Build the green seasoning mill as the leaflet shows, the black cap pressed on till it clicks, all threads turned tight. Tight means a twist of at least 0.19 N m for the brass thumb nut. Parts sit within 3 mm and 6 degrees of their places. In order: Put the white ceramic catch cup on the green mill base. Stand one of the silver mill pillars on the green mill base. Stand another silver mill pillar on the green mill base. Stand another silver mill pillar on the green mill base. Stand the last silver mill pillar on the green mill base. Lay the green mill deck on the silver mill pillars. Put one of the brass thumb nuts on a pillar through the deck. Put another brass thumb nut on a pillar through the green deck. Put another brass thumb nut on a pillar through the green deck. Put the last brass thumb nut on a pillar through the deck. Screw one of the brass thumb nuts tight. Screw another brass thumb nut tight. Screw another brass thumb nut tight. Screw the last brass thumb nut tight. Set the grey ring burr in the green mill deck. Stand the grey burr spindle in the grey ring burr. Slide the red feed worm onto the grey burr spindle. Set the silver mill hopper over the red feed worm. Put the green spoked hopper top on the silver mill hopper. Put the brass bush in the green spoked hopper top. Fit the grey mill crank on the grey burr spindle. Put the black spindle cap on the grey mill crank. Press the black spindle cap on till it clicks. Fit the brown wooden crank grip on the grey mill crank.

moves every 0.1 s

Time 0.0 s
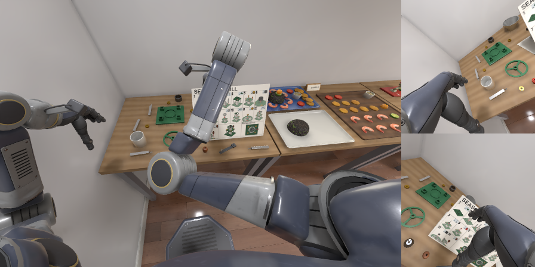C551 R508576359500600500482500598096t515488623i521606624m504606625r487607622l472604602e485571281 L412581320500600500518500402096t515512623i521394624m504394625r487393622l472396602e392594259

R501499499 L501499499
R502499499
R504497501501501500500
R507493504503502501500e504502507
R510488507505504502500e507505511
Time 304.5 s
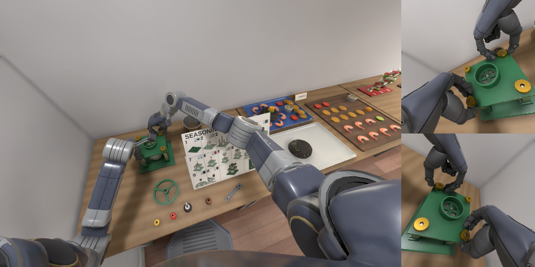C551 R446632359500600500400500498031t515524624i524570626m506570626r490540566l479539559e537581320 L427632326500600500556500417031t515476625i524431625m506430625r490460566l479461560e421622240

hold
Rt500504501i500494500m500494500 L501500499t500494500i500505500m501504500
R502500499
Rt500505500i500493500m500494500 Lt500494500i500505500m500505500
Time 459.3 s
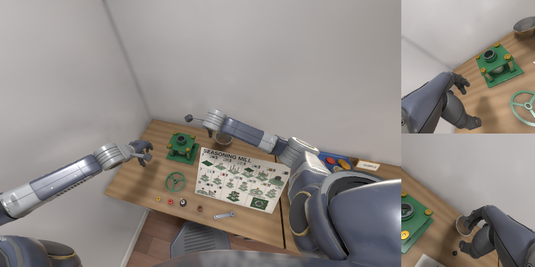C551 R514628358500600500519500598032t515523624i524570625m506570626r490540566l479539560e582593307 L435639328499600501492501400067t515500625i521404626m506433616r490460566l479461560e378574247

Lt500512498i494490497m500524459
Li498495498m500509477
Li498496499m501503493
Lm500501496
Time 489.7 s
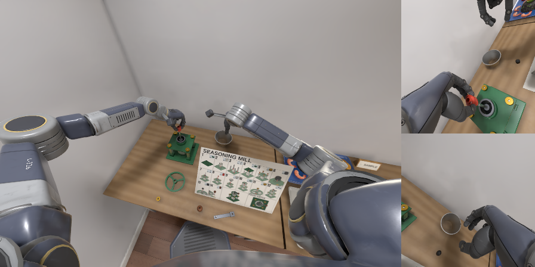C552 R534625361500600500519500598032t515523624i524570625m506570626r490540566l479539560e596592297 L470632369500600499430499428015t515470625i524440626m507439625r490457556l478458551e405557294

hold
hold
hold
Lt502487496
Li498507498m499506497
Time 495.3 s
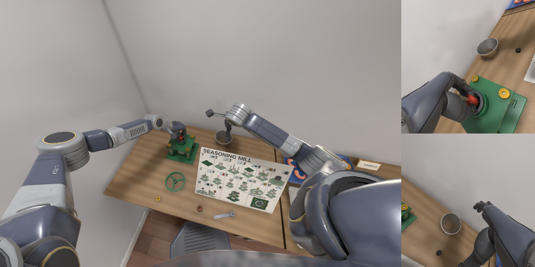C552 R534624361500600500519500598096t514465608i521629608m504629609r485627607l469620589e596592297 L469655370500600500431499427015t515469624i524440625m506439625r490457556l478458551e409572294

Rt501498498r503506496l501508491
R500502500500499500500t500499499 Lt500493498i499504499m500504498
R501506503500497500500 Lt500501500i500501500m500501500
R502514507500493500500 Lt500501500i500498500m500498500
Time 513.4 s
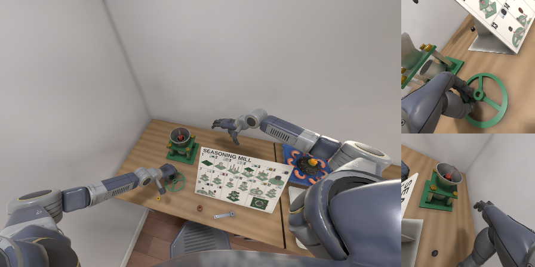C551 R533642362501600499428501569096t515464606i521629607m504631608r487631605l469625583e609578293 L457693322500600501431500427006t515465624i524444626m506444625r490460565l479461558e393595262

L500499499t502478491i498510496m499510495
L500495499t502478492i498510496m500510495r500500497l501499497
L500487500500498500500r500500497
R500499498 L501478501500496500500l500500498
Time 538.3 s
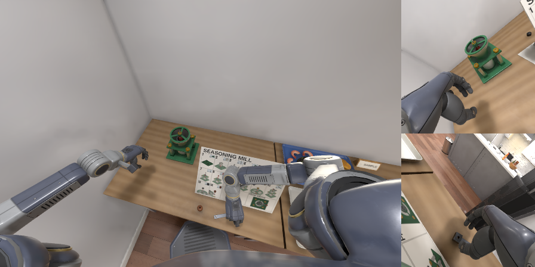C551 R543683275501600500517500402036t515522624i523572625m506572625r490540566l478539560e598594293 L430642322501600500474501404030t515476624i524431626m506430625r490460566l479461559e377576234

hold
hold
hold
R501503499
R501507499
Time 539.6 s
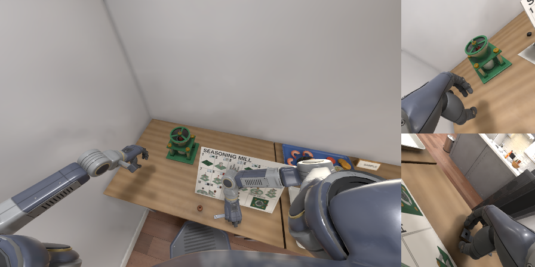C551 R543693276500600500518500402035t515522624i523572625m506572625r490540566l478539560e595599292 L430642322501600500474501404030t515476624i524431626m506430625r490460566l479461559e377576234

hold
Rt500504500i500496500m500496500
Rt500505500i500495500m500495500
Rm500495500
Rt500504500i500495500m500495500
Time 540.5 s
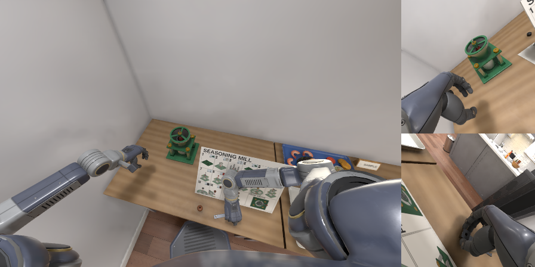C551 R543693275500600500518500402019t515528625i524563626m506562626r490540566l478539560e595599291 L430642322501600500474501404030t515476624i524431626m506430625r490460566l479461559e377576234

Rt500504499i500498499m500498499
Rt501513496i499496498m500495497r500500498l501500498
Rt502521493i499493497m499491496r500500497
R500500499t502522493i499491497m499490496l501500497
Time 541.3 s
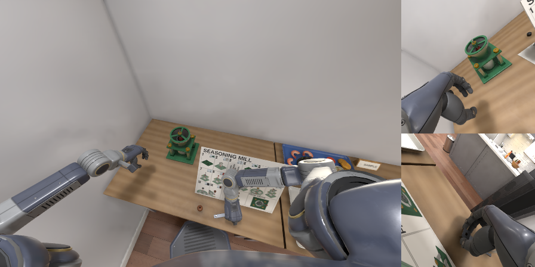C551 R542691276500600500518501402017t515530624i523562625m506562625r490540561l479539555e596598292 L430642322501600500474501404030t515476624i524431626m506430625r490460566l479461559e377576234

R496473505500506500500
R493464510500510500500r500501497l500500498e511485503
R490458514500513500500
R488455516500515500500r500501498l500501498
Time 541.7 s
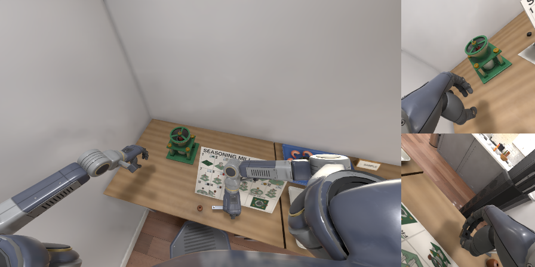C551 R539674281500600501501501400017t515530624i523562625m506562625r490541558l479539553e601592292 L430642322501600500474501404030t515476624i524431626m506430625r490460566l479461559e377576234

R487454516500517500500
R486454517500517501500
R486454518500517501500r499501499l500501499
R486454518500518500500
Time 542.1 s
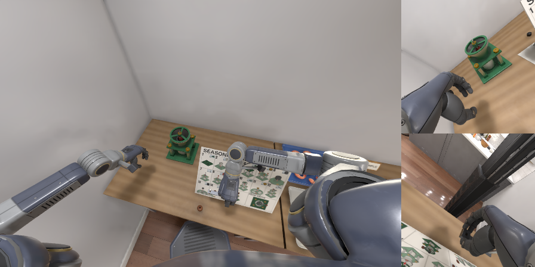C551 R532654289499600501476500403017t515530624i523562625m506562625r490541557l478541552e605587291 L430642322501600500474501404030t515476624i524431626m506430625r490460566l479461559e377576234

R486454518500518500500e505488504
R486454518500517501500t501519494r500502499l500501499e504487506
R486454518500517501500e502488506
R486454518500518500500e501488508
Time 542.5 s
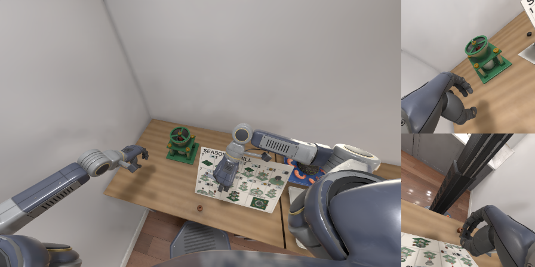C551 R527636296499600501454500411017t515530624i523562625m506562625r490543556l478542551e607582293 L430642322501600500474501404030t515476624i524431626m506430625r490460566l479461559e377576234

R485455518500518500500e500487510
R483461521500517501500e496488513
R480469525501517501500
R477480531501518500500
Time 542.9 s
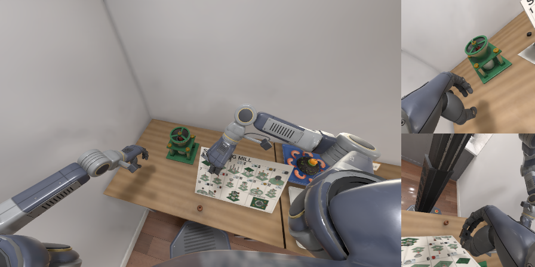C551 R518618307499600502430501429017t515530624i523562625m506562625r490543556l478542550e605577299 L430642322501600500474501404030t515476624i524431626m506430625r490460566l479461559e377576234

R473489535500518500500 L500500499
R471496538500517501500e481496521
R470499539501517501500e480495521
R470500539501517500500e478496520
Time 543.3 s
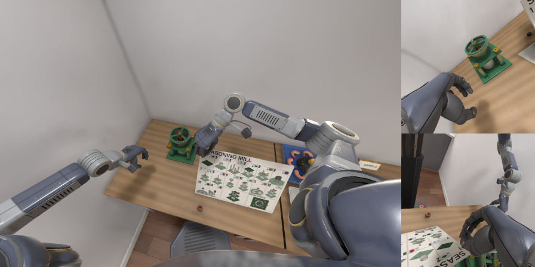C551 R505616324500600501414500449017t515530624i523562625m506562625r490543556l478542550e597574308 L430642322501600500474501404030t515476624i524431626m506430625r490460566l479461559e377576234

R470500539501517500500e477496519
R470502539502517501500e476496518
R471504539502517501500e476497516
R471508538501518501500e474498515
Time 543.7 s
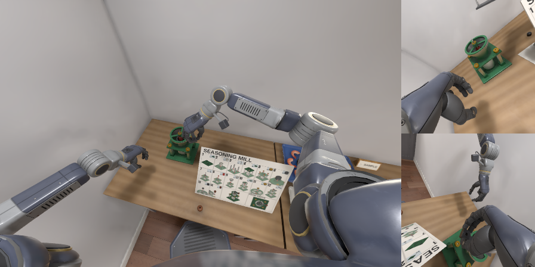C551 R491618341500600502404500473017t515530624i523562625m506562625r490543556l478542550e586573316 L430642322501600500474501403030t515476624i524431626m506430625r490460566l479461559e377576234

R472513538501518500500
R473517537502517500500
R473519537502517500500
R474520536501517500500e468501510
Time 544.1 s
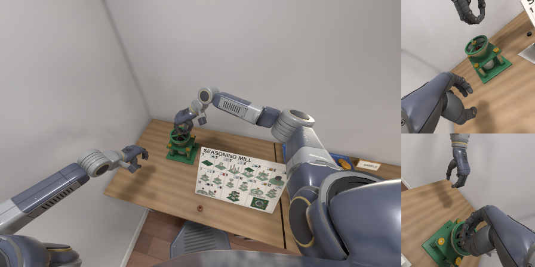C551 R480624356501600503400501496017t515530624i523562625m506562625r490543556l478542550e573574321 L430642322501600500474501404030t515476624i524431626m506430625r490460566l479461559e377576233

R475521533501516500500
R480520527502513500500
R486519519502510500500
R493514511502506500500
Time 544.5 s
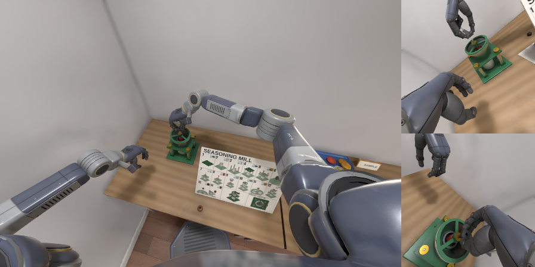C552 R471633368501600503401501516017t515530624i523562625m506562625r490543556l478542550e561575323 L430642322501600500474501404030t515476624i524431626m506430625r490460566l479461559e377576233

R498509504
R501505501
hold
hold
hold
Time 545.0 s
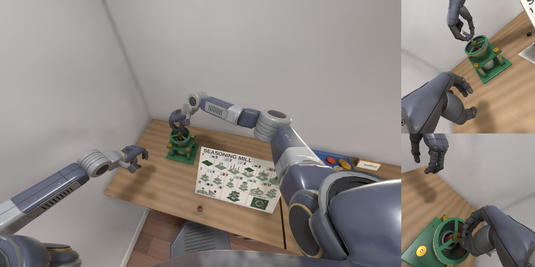C551 R469635370501600504402501518017t515530624i523562625m506562625r490543556l478542550e559576323 L430642322501600500474501404030t515476624i524431626m506430625r490460566l479461559e377576233

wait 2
R502499498
hold
R502499499
hold
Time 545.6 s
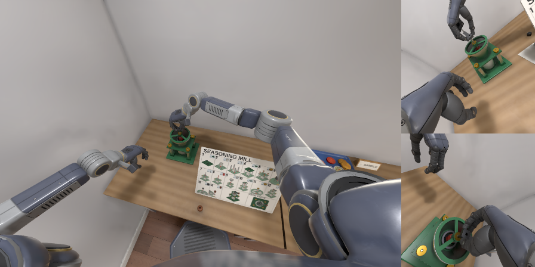C551 R470635370501600504402501518017t515530624i523562625m506562625r490543556l478542550e559576323 L430642322501600500474501404030t515476624i524431626m506430625r490460566l479461559e377576233

hold
R501499499500500501500
hold
R501502498500499501500
R501505498
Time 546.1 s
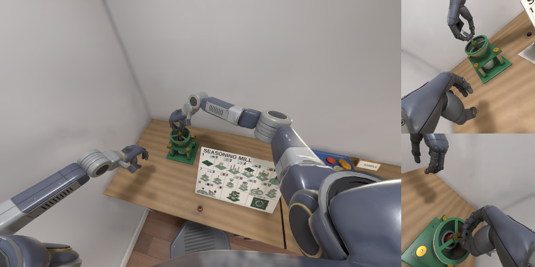C551 R470636370500600504402500518017t515530624i523562625m506562625r490543556l478542550e560577322 L430642322501600500474501404030t515476624i524431626m506430625r490460566l479461559e377576233

R501508499
R501509499500501500500
R501507498500506500500
R501505498500511500500e504498500
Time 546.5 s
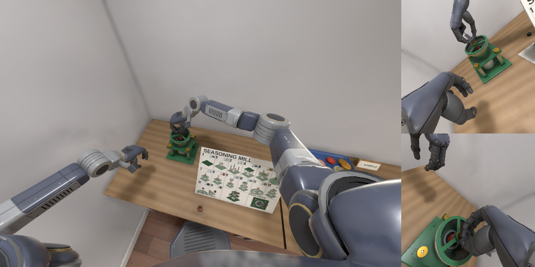C552 R470640370500600504402500521017t515530624i523562625m506562625r490543556l478542550e559579322 L430642322501600500474501404030t515476624i524431626m506430625r490460566l479461559e377576233

R501502499500516501500e505493502
R501499499500520500500
R501499499500522500500
R501499499500523500500
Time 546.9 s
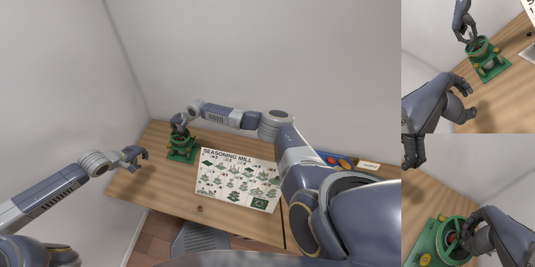C551 R469640370501600503410500543017t515530624i523562625m506562625r490543556l478542550e561575323 L430642322501600500474501404030t515476624i524431626m506430625r490460566l479461559e377576233

R501499499500523500500
R500499499500523500500
R500499499500523500500
R501499499500523500500
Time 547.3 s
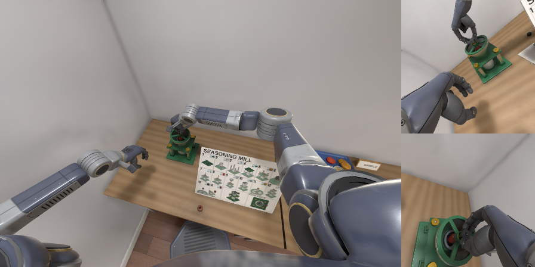C551 R469640370503600503433500574017t515530624i523562625m506562625r490543556l478542550e559574323 L430642322501600500474501404030t515476624i524431626m506430625r490460566l479461559e377576233

R501499499500523500500e487500501
R501499499500522500500
R501499499500522500500
R501499499500523500500
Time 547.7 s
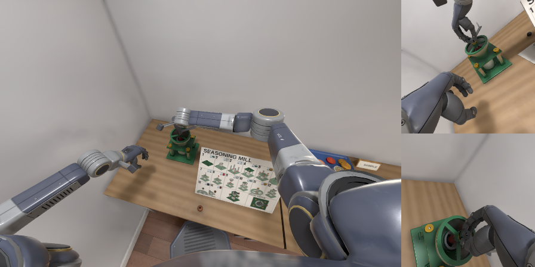C551 R470640370503600502462500592017t515530624i523562625m506562625r490543556l478542550e554575323 L430642322501600500474501404030t515476624i524431626m506430625r490460566l479461559e377576233

R501499499500523500500e480500500
R501500499500522500500
R501499499500522500500
R501499498500522500500
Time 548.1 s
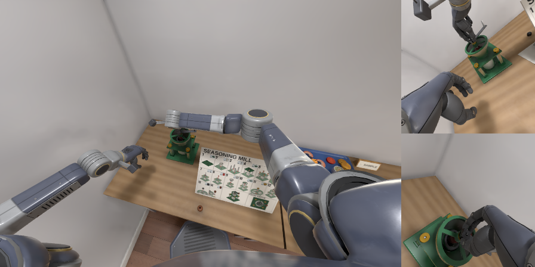C551 R470640370503600500495500600017t514530624i523562625m506562625r490543556l478542550e545576323 L430642322501600500474501404030t515476624i524431626m506430625r490460566l479461559e377576233

R501499499500522500500e475499498
R501499499500522500500
R501499499500520499500
R502500499500516499500
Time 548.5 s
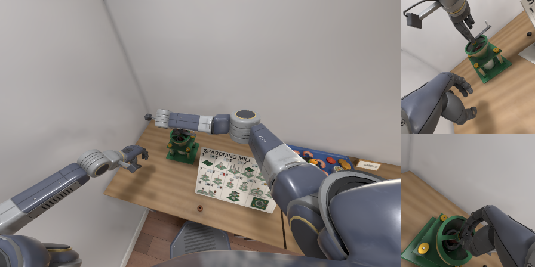C551 R470640370504600499527500596017t514530624i523562625m506562625r490543556l478542550e535575321 L430642322501600500474501404030t515476624i524431626m506430625r490460566l479461559e377576233

hold
R502500498500499500500
R502502498500492500500
R502503499500490500500
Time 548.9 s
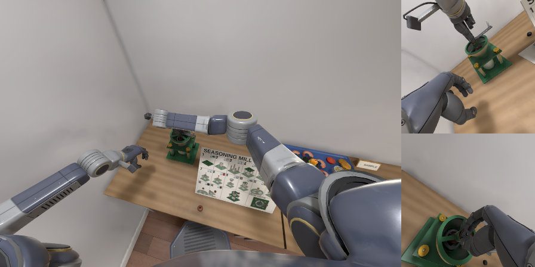C551 R470641370504600499529500596017t514530624i523562625m506562625r490543556l478542550e535576321 L430642322501600500474501404030t515476624i524431626m506430625r490460566l479461559e378576234

R501502499500492500500
R501502499
hold
hold
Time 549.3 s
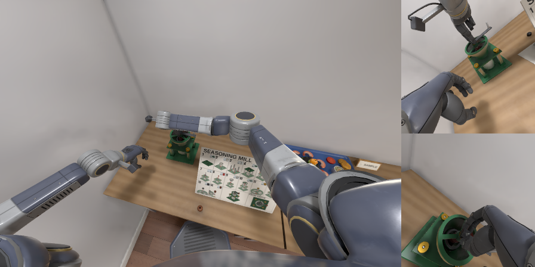C551 R470642370504600499522500597017t514530624i523562625m506562625r490543556l478542550e537577321 L430642322501600500474501404030t515476624i524431626m506430625r490460566l479461559e377576233

hold
hold
Rt502515496i499492498m500492497
Rt501505499i500497499m500497499
Rt500499500i500501500m500501500
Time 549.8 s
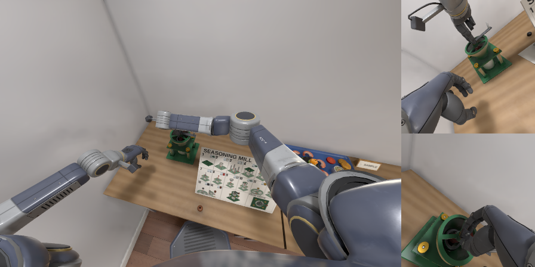C551 R470642370504600499522500597018t515529624i523562625m506562625r490543556l478542550e537577321 L430642322501600500474501404030t515476624i524431626m506430625r490460566l479461559e377576233

Rt500498500i500502500m500502500
R501498499t500497500i500504500m500503500
R501496499t500496500i500504500m500504500
R501492499t500496500i500505500m500506500r500498504l501498504
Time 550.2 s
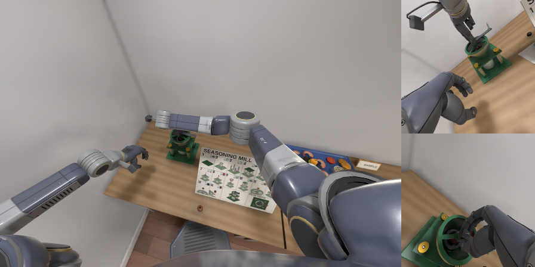C551 R470641370504600499522500597026t514525624i523566625m506566626r490543556l478542551e537576322 L430642322501600500474501404030t515476624i524431626m506430625r490460566l479461559e377576233

R502488499t500498500i500504500r500499503l500499503e501491503
R502486499r500498507l501498506
R501487498t501500500r500499504l500499503
R501489498r500500504l501498503
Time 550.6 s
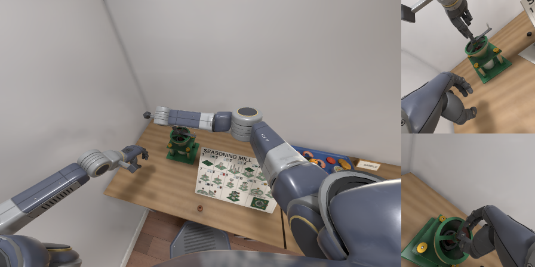C551 R470636370504600499522500597031t515524624i523570625m506570626r490541562l478539556e537573323 L430642322501600500474501404030t515476624i524431626m506430625r490460566l479461559e377576233

R501492499r500500502l501499503
R501495499r500500502l501500502
R501498499r500500502
Rr500500502l500500501
Rr500499501l500500501
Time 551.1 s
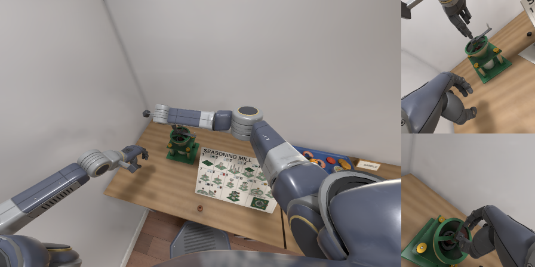C551 R470634370504600499522500597031t515524624i523570625m506570626r490541565l479539558e538572323 L430642322501600500474501404030t515476624i524431626m506430625r490460566l479461559e377576233

Rr500499501 B500500501
B503498511
B507495528
B512492545
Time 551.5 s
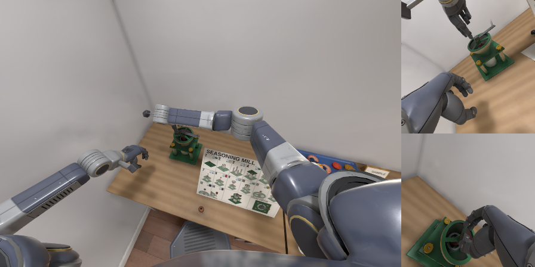C551 R470634370504600499522500597031t515524624i523570625m506570626r490540566l479539559e539572322 L430642322501600500474501404030t515476624i524431626m506430625r490460566l479461559e377576236

B514491555
B515490557
B513491550
B509494536
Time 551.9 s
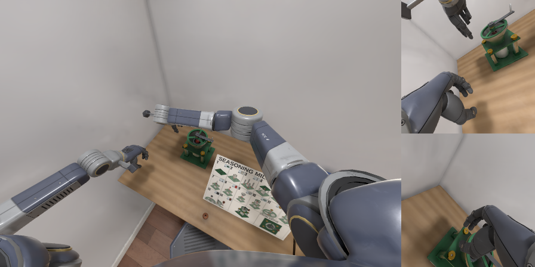C552 R469634370504600499522500597031t515524624i523570625m506570626r490540566l479539559e539572321 L430642322501600500474500403030t515476624i524431626m506430625r490460566l479461559e377576234

B504498517
hold
hold
hold
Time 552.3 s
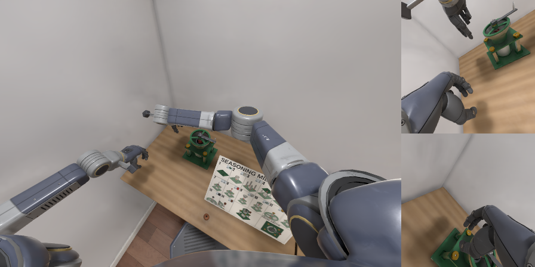C551 R470634370504600499522500597031t515524624i523570625m506570626r490540566l479539559e538572323 L430642322501600501474501404030t515476624i524431626m506430625r490460566l479461559e377576233

hold
hold
hold
hold
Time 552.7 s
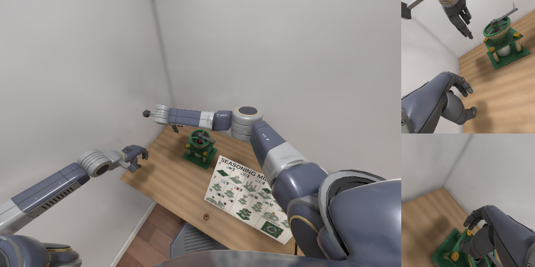C552 R470634370504600499522500597031t515524624i523570625m506570626r490540566l479539559e537572323 L430642322501600500474501404030t515476624i524431626m506430625r490460566l479461559e377576233

hold
R507497496500498500500t500498500i500502500m500502500
R514496494500495500500
R525494491500490501500
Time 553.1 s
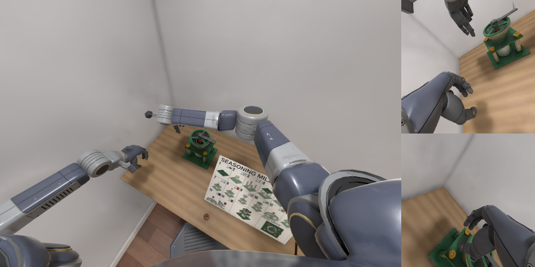C551 R473633369504600500517500599034t515523624i523571625m506572626r490540566l479539559e542573324 L430642322501600500474501404030t515476624i524431626m506430625r490460566l479461559e378576234

R534492487500485501500
R542490484500482500500e560497498
R546488481500480500500e564493493 L502499499
R547489480500480500500e566493486
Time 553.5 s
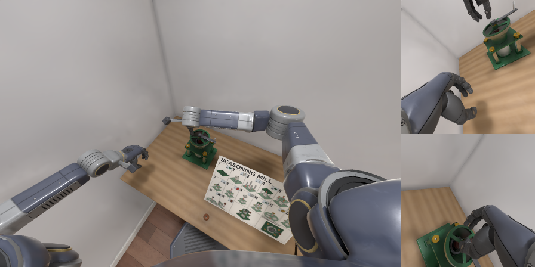C552 R491629362504600501489499599035t515522624i523572625m506572626r490540566l479539559e567571323 L430642322501600500474501404030t515476624i524431626m506430625r490460566l479461559e377576233

R547491480499480501500e565494478
R547494480499479501500e563493471
R548497480499479500500e561490465
R548499480499479500500e556488460
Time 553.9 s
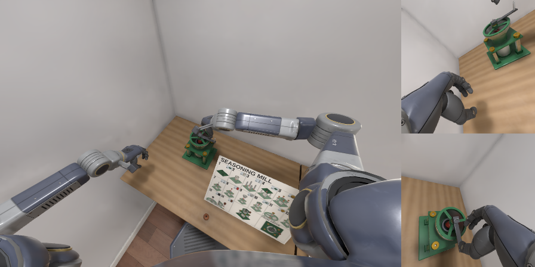C551 R512627354503600501458500591035t515522624i523572625m506572626r490540566l479539559e595568311 L430642322501600500474501404030t515476624i524431626m506430625r490460566l479461559e377576234

R549500481500480500500e551483456
R548502481500480500500
R546504481499479500500
R541512483499479500500
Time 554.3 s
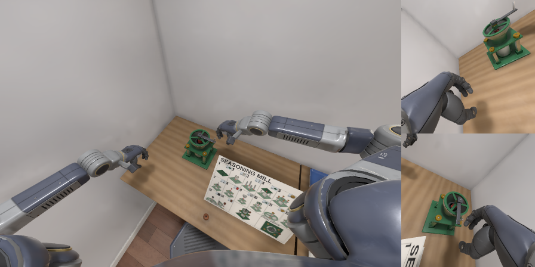C551 R532629346502600502432500574035t515522624i523572625m506572626r490540566l479539559e615560292 L429642322501600500474501404030t515476624i524431626m506430625r490460566l479461559e377576234

R535522486499479501500
R530531489500480501500
R526538491500480500500
R523543491499479499500
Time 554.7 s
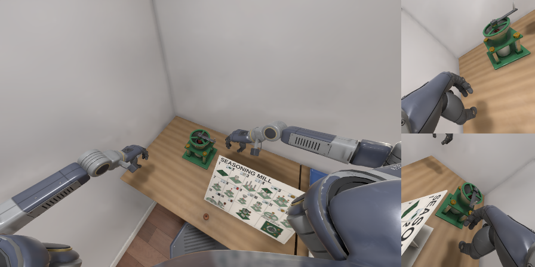C551 R543641342500600501416500554035t515522624i523572625m506572626r490540566l479539559e620561281 L429642322501600500474501404030t515476624i524431626m506430625r490460566l479461559e377576234

R522544490500479500500
R522544489500478500500
R522544489500478500500e490536493
R523545490500478500500e488530500
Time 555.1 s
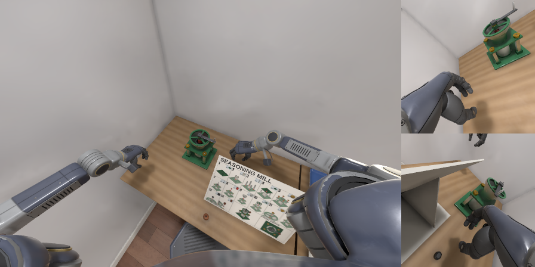C551 R553661338500600500403500525035t515522624i523572625m506572626r490540566l479539559e617579275 L429642322501600500474501404030t515476624i524431626m506430625r490460566l479461559e377576234

R522544490500479500500e486527505
R520540491500481500500e486521508
R518535492500483499500
R514526494500487499500
